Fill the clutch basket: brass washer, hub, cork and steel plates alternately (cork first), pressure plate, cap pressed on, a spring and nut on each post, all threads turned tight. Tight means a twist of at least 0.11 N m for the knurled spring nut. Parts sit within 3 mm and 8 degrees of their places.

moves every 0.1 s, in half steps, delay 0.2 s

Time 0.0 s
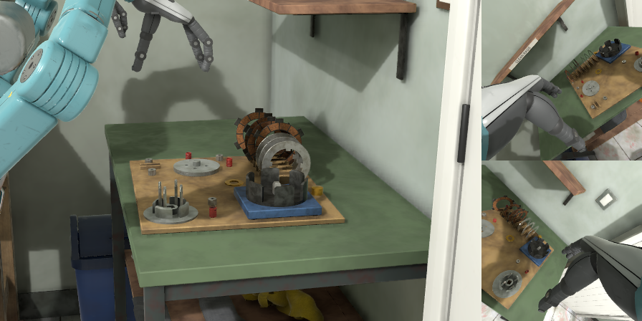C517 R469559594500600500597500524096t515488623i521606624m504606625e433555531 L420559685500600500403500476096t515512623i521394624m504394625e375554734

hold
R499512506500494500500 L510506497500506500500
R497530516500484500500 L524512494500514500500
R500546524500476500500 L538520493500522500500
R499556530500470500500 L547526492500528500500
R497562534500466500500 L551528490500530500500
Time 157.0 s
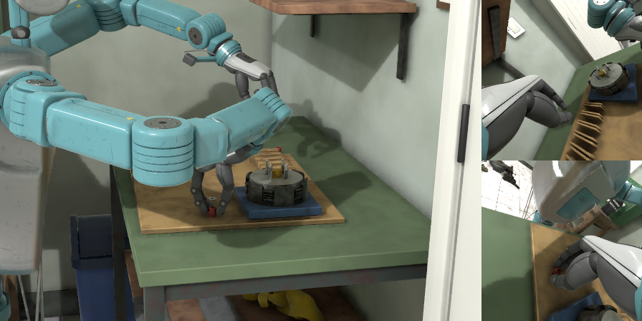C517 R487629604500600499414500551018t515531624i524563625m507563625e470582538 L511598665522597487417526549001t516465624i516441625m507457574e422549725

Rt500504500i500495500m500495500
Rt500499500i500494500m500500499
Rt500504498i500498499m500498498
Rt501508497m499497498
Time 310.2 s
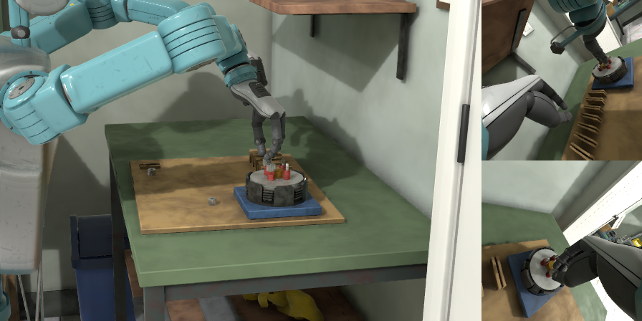C517 R512607625500600499573500431008t515537624i524557626m507563629e479546574 L505594680522597487417525549001t516465624i516441625m507457574e415550738

R498500500502388500500m500492496e469538394
R500500498500390500500m500492497
R500500498502392500500m500496498e465544419
R500500498502396500500
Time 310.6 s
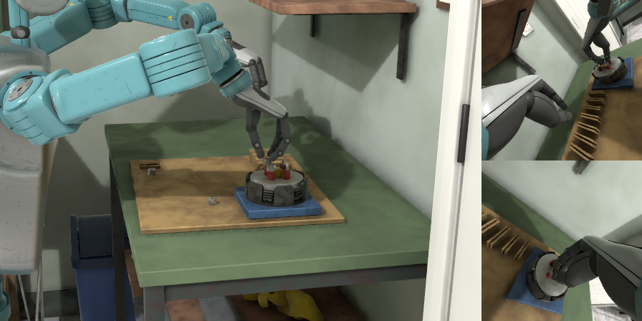C517 R512607624500600500600500508006t515537624i524557626m507559627e474552552 L505594679522597487417525550001t516465624i516441625m507457574e415550738

R502500498502402500500
R502502498502408500500
R502500500500410500500
R502500500500410498500e519524512
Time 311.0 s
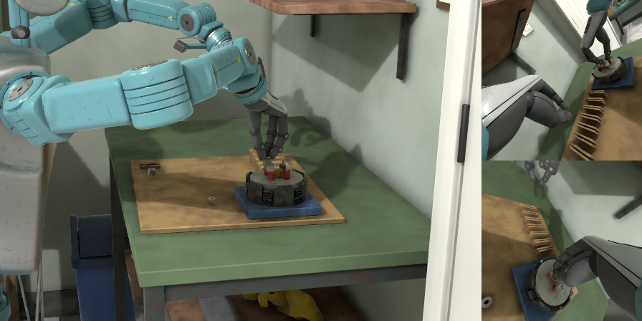C517 R512607624500600500567500574005t515537624i524557626m506557625e468561539 L505594679522597487417525549001t516465624i516441625m507457574e415550738

R502502502500416498500
R500512500500446500500
R500518500500486500500
R498516498500536500500
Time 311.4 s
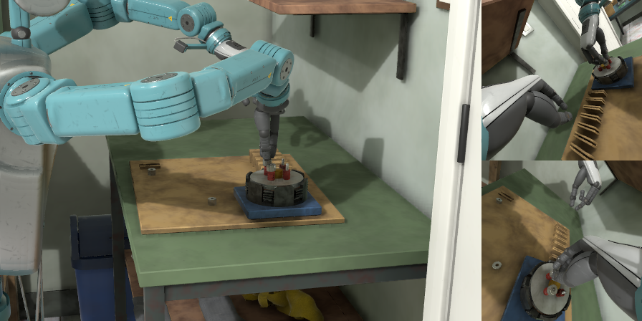C517 R513608624500600500513500599005t515537624i524557626m506556625e471566541 L505594679522597487417525549001t516465624i516441625m507457574e415550738

R498516496498574502500m500502502
R498514496498590502500t501500500
R498514498498594502500m500503503
R498516498498596502500
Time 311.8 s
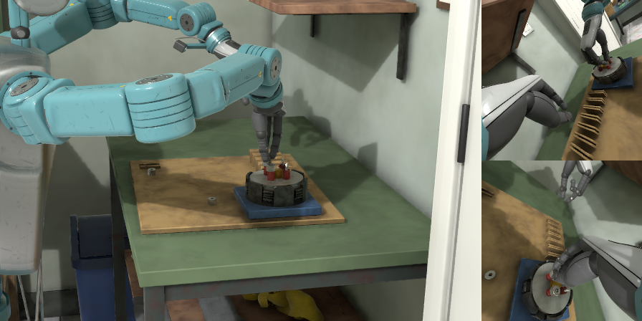C517 R513608624500600501543499590004t515537624i524557626m506555624e470566539 L505594679522597487417525549001t516465624i516441625m507457574e415550738

R498516498498602502500
R498514498498608502500
R498514500498610500500m501505504e538464575
R498514500500612500500e538458593
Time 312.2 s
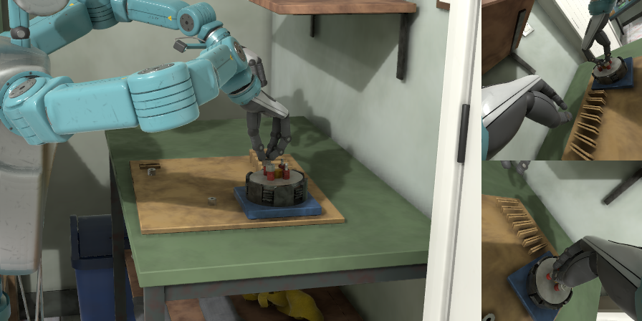C517 R513608624500600501592500539004t515537624i524557626m506555624e471562541 L505594679522597487417525549001t516465624i516441625m507457574e415550738

R498514500500614500500m501506504e533456602
R498514500498614500500e529468606
R498516502498614500500e521472609
R498514502498602500500m500507505e508468598
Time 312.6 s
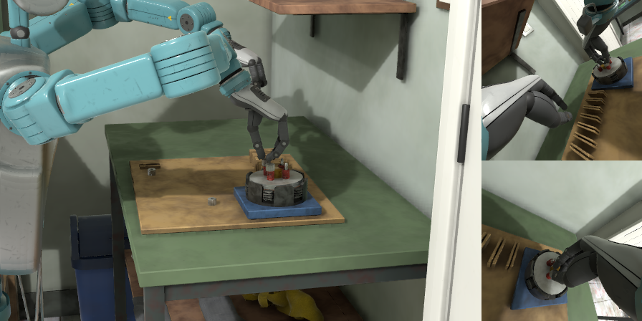C517 R513608624500600501595500468004t515537624i524557626m507555624e478553559 L505594679522597487417525550001t516465624i516441625m507457574e415550738

R500514500498562500500e501480558
R502514500500524498500
Rm500507504
hold
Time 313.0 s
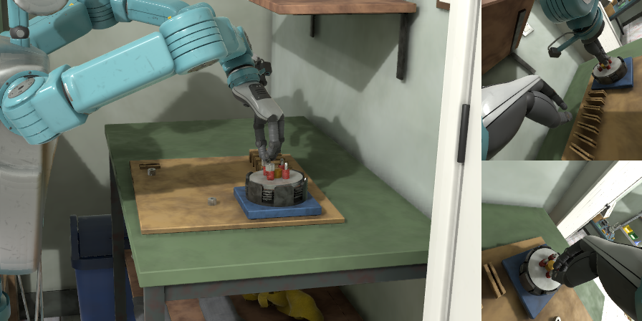C517 R512608624500600499553500415005t515537624i524557626m506555625e480547577 L505594680522597487417525549001t516465624i516441625m507457574e415550738

R500512500m501508505
R500504500m501508505
R502498500500488500500m501509505
R502498498500448500500
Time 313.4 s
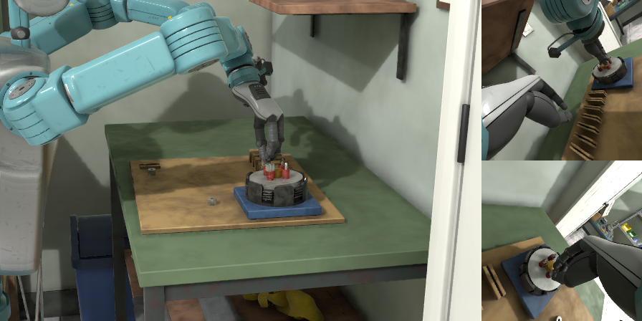C517 R512608624501600500552500415005t515537624i524557626m506556625e480547578 L505594679522597487417525549001t516465624i516441625m507457574e415550738

R502502496500410500500m500506502
R502502496502392498500e480512401
R502502498502388498500m500504501
R498500498502386500500m500496497
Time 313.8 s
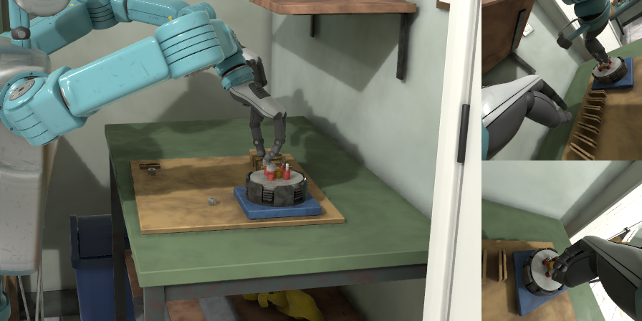C517 R512607624499600500584500446008t515537624i524557626m507562628e479547569 L505594679522597487417525549001t516465624i516441625m507457574e415550738

R500500498502388500500m500494497e466548401
R502500498502392498500m500495497
R500500498502400498500
R500508500502436498500m500498499
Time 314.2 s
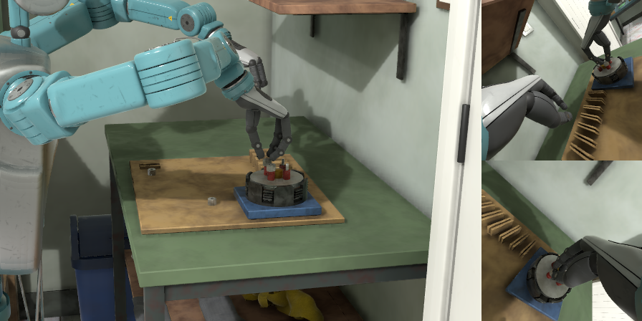C517 R512608624499600500597501526006t515537624i524557626m507559626e472555548 L505594679522597487417525549001t516465624i516441625m507457574e415550738

R502516500500480498500
R500518500498534502500
R498516498498582502500
R498514500498606502500
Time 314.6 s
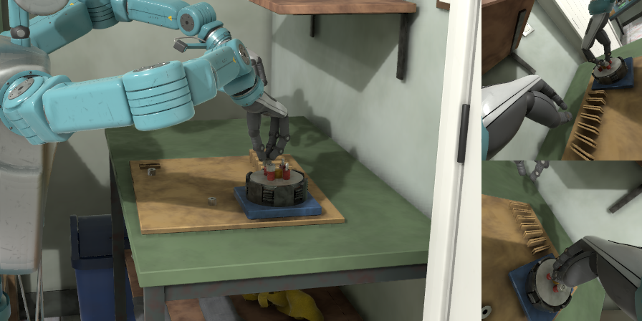C517 R513608624501600501582499557004t515537624i524557626m506555624e469561539 L505594679522597487417525549001t516465624i516441625m507457574e415550738

R498514500498612502500t499500500m500503503
R500514500498614502500m500504504e537460603
R498514500498614500500e529462610
R498512500498616500500t500501500m500505505e525478604
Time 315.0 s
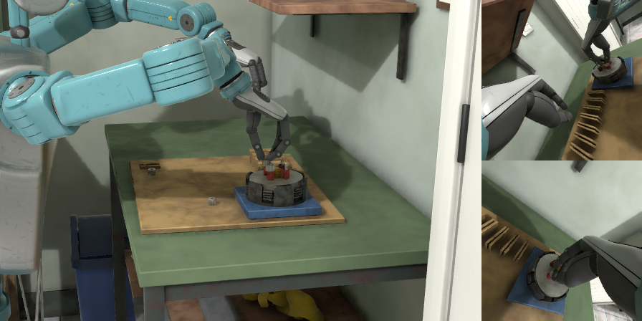C517 R513608624500600501599500485004t515536625i524557626m506554623e475555552 L505594679522597487417525549001t516465624i516441625m507457574e415550738

R500514500498612500500m500506505e518488597
R498514500498576500500e508488568
R498514500498532500500m501508505e504500528
Re503504508
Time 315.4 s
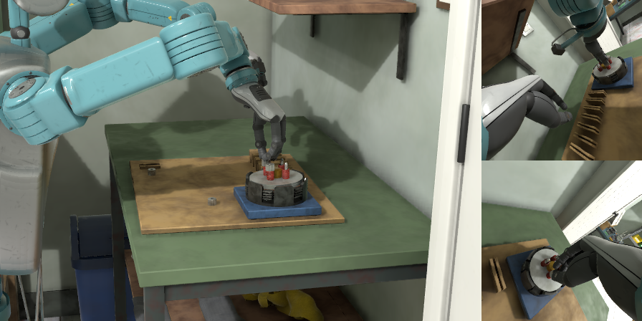C517 R513608624500600501558500419004t515537625i524557626m506554624e480549574 L505594679522597487417525550001t516465624i516441625m507457574e415550738

Rm501508504
Rm501509505
R500514500t500499500i500501500m501510505
R500508500t500494500i500506500m501517504
R500502500500498498500m500518504
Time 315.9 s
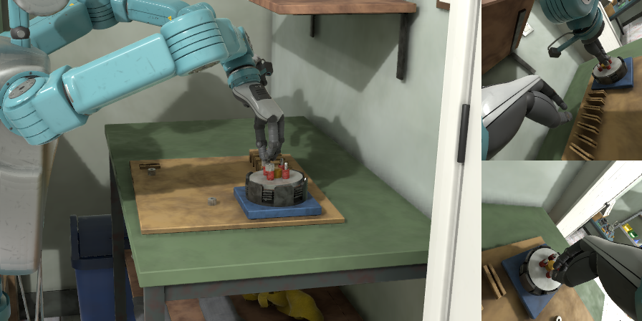C517 R512608624500600500553500415004t515537625i524557626m506554624e480548577 L505594679522597487417525549001t516465624i516441625m507457574e415550738

R502502498500464498500m500518504
R502502496500420500500
R501504494500396500500m500510502e483510411
R502502496500390498500m500501500
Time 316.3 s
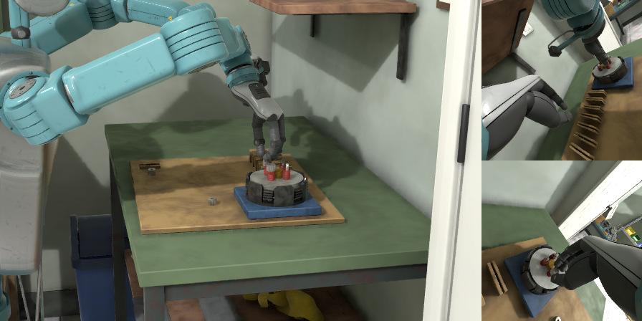C517 R512608625500600500562500421016t515532625i524562626m506564626e480547575 L505594680522597487417525549001t516465624i516441625m507457574e415550738

R500500498500388498500m500494498
R500500498500390500500m500491498e465540397
R500500498502392500500m500493498
R500498498502392500500
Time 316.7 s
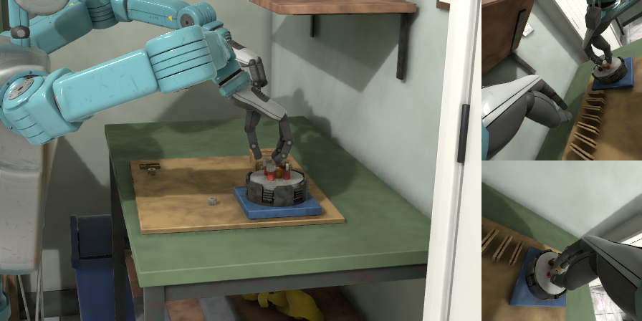C517 R512608624500600500599500489020t515531625i524563626m506570627e475552554 L505594679522597487417525550001t516465624i516441625m507457574e415550738

R502500498500398500500
R504500498500406500500e486524473
R502500498502410500500
R502498500502410498500
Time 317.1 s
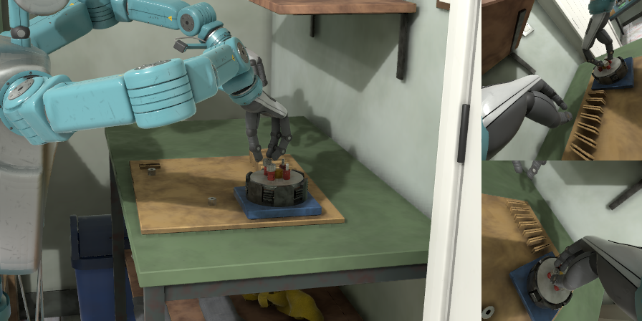C517 R512608624500600500578500563017t515531625i524563626m506563625e469562539 L505594679522597487417525549001t516465624i516441625m507457574e415550738

R502500500500408498500e524528522 Le500500502
R502502500500400500500
R502502500500392502500
R500498502500390500500
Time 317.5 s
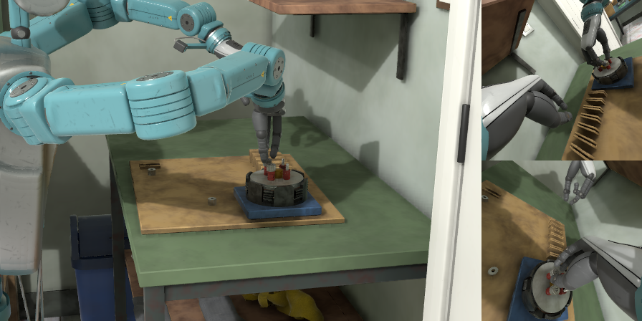C517 R513608624500600500522500598017t515531625i524563626m506563625e471566540 L505594679522597487417525549001t516465624i516441625m507457574e415550738

R498500502500388498500
R500502502500388500500e541498603
R502502502500390500500e533490610
R500500502498402498500
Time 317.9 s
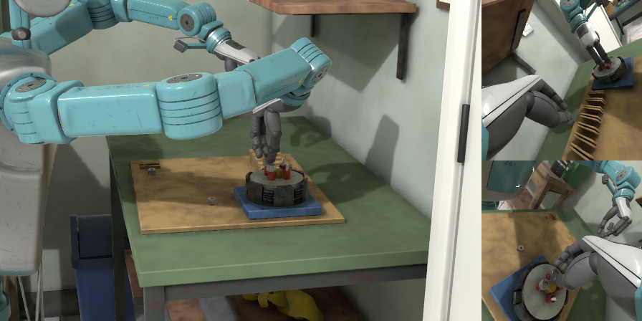C517 R513608624500600500444499583017t515531625i524563626m506563625e481568556 L505594679522597487417525549001t516465624i516441625m507457574e415550738

R500502502498420498500e513492579
R500502500498430498500e506476566
R500504500498448498500e498466548
R500510500498474498500
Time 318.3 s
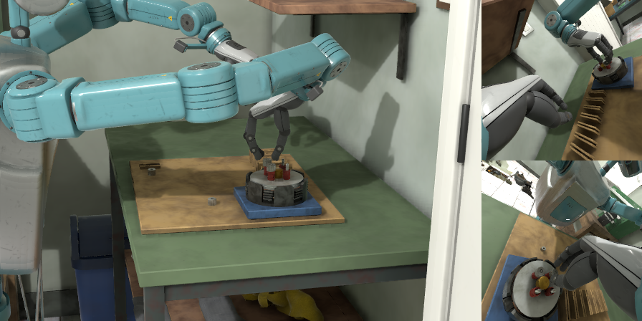C517 R513608624499600501404499526017t515531625i524563626m506563625e486567576 L505594680522597487417525549001t516465624i516441625m507457574e415550738

R500514498
R500516498
R500510500
hold
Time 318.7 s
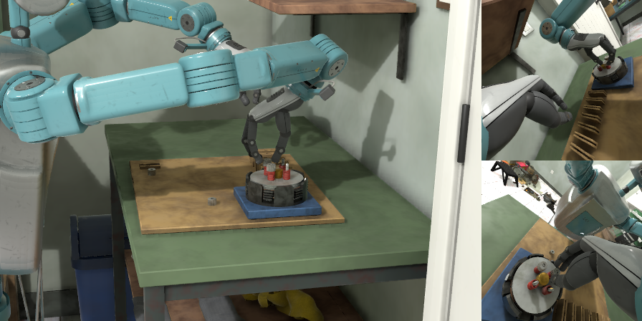C517 R513610624500600500400500502017t515531625i524563626m506563625e486563582 L505594679522597487417525549001t516465624i516441625m507457574e415550738

R500502500
hold
hold
Rt500505500i500494500m500495500
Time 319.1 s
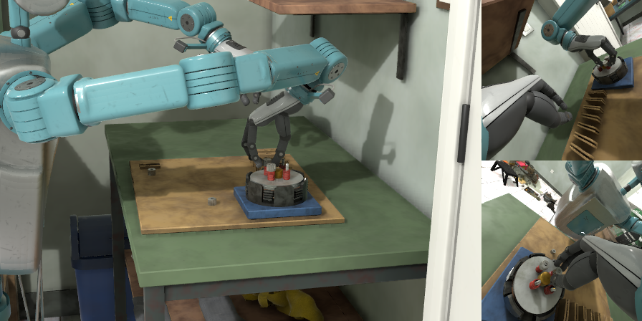C517 R513611624500600500400500502017t515531625i524563626m506563625e486564582 L505594679522597487417525549001t516465624i516441625m507457574e415550738

hold
Rt500501500i500493500m500495500
Ri500493499m500500499
R500500500t501510497i499495498m500496498
Rt502520494i498493497m500493497
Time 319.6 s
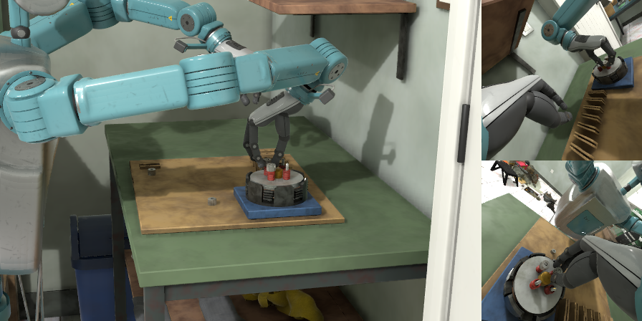C517 R513611624500600500400500502011t515532625i524558626m506559626e486564582 L505594679522597487417525549001t516465624i516441625m507457574e415550738

Rt502520494
Rt501518494
Ri498492497m499493497
hold
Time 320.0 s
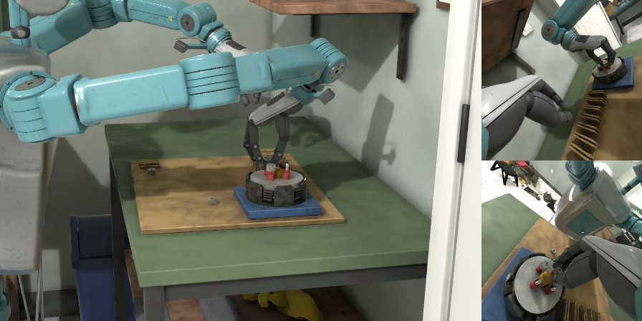C517 R513611624500600500400500502008t516534625i524557626m507558625e486564582 L505594679522597487417525549001t516465624i516441625m507457574e415550738

Rm499492497
Rt502518493i498491496
Rm500492496
R500500500500514500500t502519493
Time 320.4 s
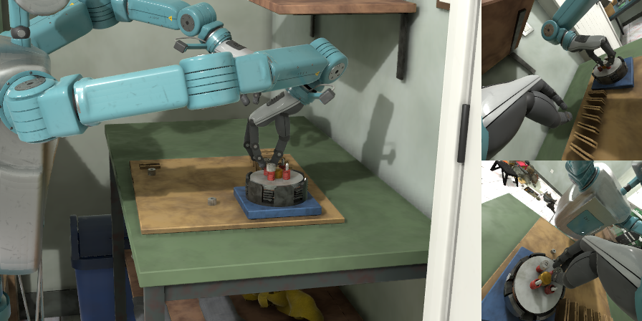C517 R513611624500600500400500502008t515535625i524557626m506558625e486564582 L505594679522597487417525549001t516465624i516441625m507457574e415550738

R500500500500538500500
R500498498500556500500
R500498498500562500500i497491497e491494445
R498498498500562500500t503516495i497492497m499493497
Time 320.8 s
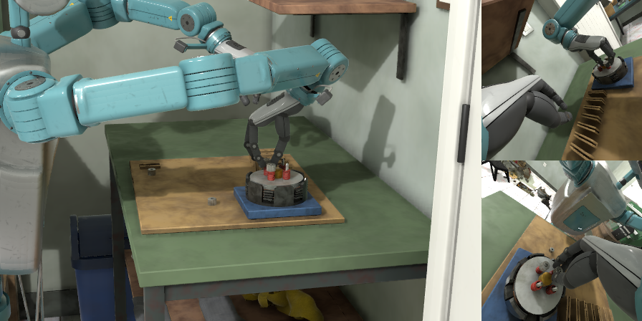C517 R513612624500600500401500515007t514535624i525556625m506558625e486564579 L505594679522597487417525549001t516465624i516441625m507457574e415550738

R498498498500560500500t504517494m499492497
R500500498502560500500t504516495m500493497
R500500500502562500500e479498438
R498498500500562500500t505517494
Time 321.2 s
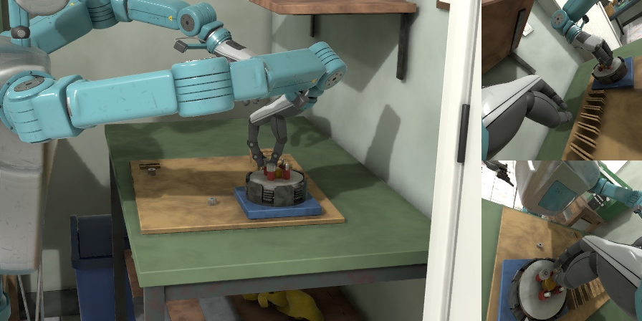C517 R513612624500600499415500553007t513535624i524556625m506558625e483564566 L505594679522597487417525549001t516465624i516441625m507457574e415550738

R498500500500562500500t505519493i498491496m499491496
R498498500500548502500t505517494i498492497m499492497
Rt504516495m500493497e488494481
R500498500500506500500t504517494
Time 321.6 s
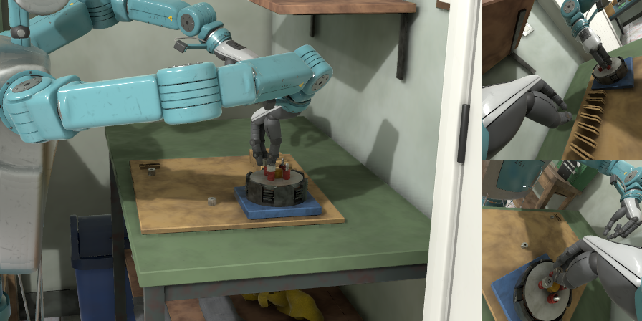C517 R513612624500600500453500588007t514535624i524556625m506558625e478564553 L505594679522597487417525549001t516465624i516441625m507457574e415550738

Rt504516495m500493497
hold
Rt502508498i499496499m500496499
Rt500499500i500499500m501500500
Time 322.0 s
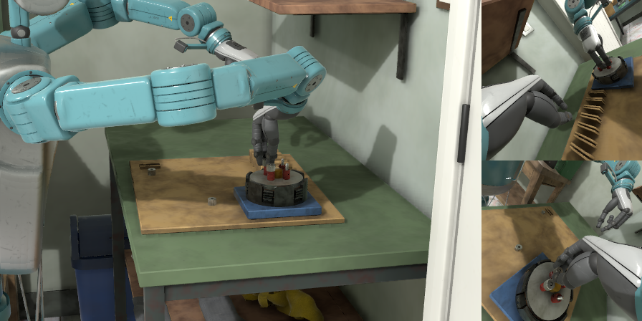C517 R513611624499600500462500593009t514535624i524557626m506559625e477564551 L505594679522597487417525549001t516465624i516441625m507457574e415550738

Ri500501500m500501500
Rt500498500i500502500m500502500
Rt500498500i500503500m500502500
Rt500497500i500503500m500503500
Rt500496500
Rt501496500m500501500
hold
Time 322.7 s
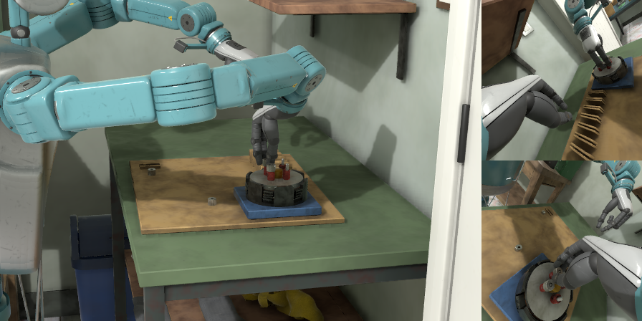C517 R513611624499600500462500593013t514533624i524560626m507561625e477563551 L505594679522597487417525549001t516465624i516441625m507457574e415550738

hold
Rt501497500
hold
R502494498
R502482500
